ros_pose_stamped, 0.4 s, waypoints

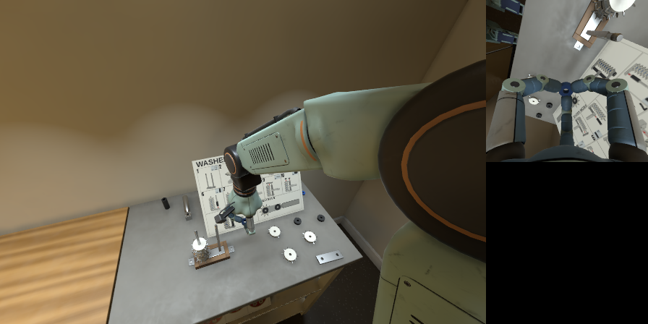R 364 79 1029, -1 -1 -100, 100 -1 -1, 16, tips 0 -18 131, 13 7 131, -13 7 131. Base. Camera 54 184 1534, 74 -24 -63, -30 -95 0
pose: {position: {x: 0.3639, y: 0.0786, z: 1.0288}, orientation: {x: -0.710, y: -0.704, z: 0.005, w: 0.000}}
gripper: {position: 0.0161}
thumb: {thumb_x: 0.0000, thumb_y: -0.0180, thumb_z: 0.1311}
index: {index_x: 0.0134, index_y: 0.0074, index_z: 0.1315}
middle: {middle_x: -0.0130, middle_y: 0.0070, middle_z: 0.1313}
base: {forward: 0.0000, left: 0.0000, turn_left: 0.000}

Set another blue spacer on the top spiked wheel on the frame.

pose: {position: {x: 0.3763, y: 0.2279, z: 1.0654}, orientation: {x: -0.669, y: -0.743, z: 0.002, w: 0.000}}
gripper: {position: 0.0012}
thumb: {thumb_x: 0.0000, thumb_y: -0.0091, thumb_z: 0.1250}
index: {index_x: -0.0006, index_y: -0.0016, index_z: 0.1205}
middle: {middle_x: 0.0000, middle_y: -0.0010, middle_z: 0.1213}
base: {forward: -0.0001, left: 0.0001, turn_left: 0.000}
